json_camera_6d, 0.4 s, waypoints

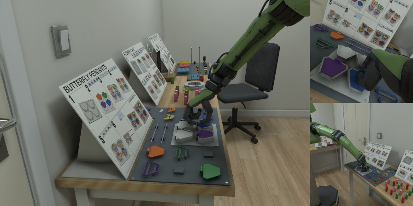R 161 83 971, 8 99 12, -98 5 19, 4, tips 18 33 106, 18 61 108, 6 43 74, -10 40 66. Base. Camera 421, -6 -94 -32
{"arm": {"position": [0.161, 0.083, 0.971], "rotation": [-0.180, 0.131, -0.975, -0.981, 0.053, 0.188], "gripper": 0.004, "thumb": [0.018, 0.033, 0.106], "index": [0.018, 0.061, 0.108], "middle": [0.006, 0.043, 0.074], "ring": [-0.010, 0.040, 0.066]}, "base": [0.000, 0.000, 0.000]}

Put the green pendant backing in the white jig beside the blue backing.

{"arm": {"position": [0.161, 0.072, 0.967], "rotation": [-0.179, 0.129, -0.975, -0.981, 0.055, 0.187], "gripper": 0.004, "thumb": [0.018, 0.033, 0.106], "index": [0.018, 0.061, 0.108], "middle": [0.006, 0.044, 0.074], "ring": [-0.010, 0.041, 0.065]}, "base": [0.000, 0.000, -0.001]}
